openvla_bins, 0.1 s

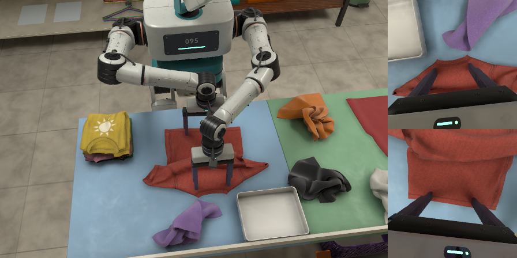R 41 7 1367, 1 60 80, -100 4 -2, 125. L 63 186 1231, 3 73 68, -99 10 -7, 99. Base. Camera 1115, -1 -60 -80

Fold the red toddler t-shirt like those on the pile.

128 128 129 128 128 128 250 128 129 129 128 128 128 198 128 128 128
